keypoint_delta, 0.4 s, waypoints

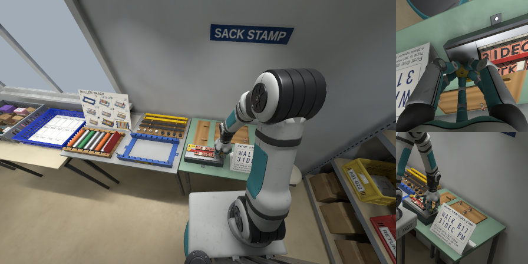R 151 757 429, 0 100 0, -16 0 99, 22, tips 0 -19 147, 18 -5 146, 12 15 147, -10 15 146, -18 -6 146. Base. Camera 851, 0 78 62, 100 0 0

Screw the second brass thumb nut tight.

R500499500477499520524500480t500512493i486504492m489487491r508487491l515505492 B500500500
